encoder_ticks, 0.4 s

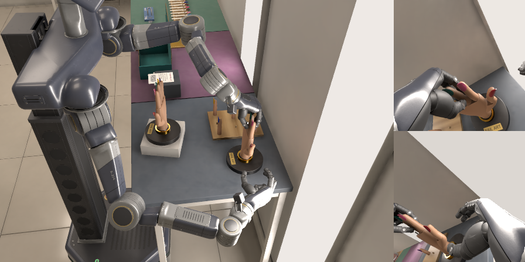R joints 56 43 -57 53 125 -68 -10, 579 -234 119, -3 100 -6, 100 3 0, 55, tips 15 12 124, 24 82 126, 6 82 125, -10 41 66, -21 39 60. L joints -5 96 -93 70 56 -86 86, 571 -81 194, 7 3 -100, -98 -18 -7, 5, tips 15 -38 124, 25 -60 126, 5 -56 125, -10 -43 56, -22 -42 51. Torso joints 550. Base. Camera 370 -1003 1046, 2 73 -69, 100 -2 0
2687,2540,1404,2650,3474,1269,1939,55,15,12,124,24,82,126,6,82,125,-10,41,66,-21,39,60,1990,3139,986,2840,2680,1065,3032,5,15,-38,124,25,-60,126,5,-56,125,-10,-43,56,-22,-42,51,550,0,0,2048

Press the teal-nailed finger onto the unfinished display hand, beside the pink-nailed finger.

2690,2537,1403,2655,3472,1269,1941,55,15,12,124,25,82,126,6,82,125,-10,41,65,-21,39,59,1991,3142,988,2842,2682,1060,3031,0,17,-59,115,22,-47,122,5,-47,121,-10,-43,56,-22,-42,51,551,0,0,2048
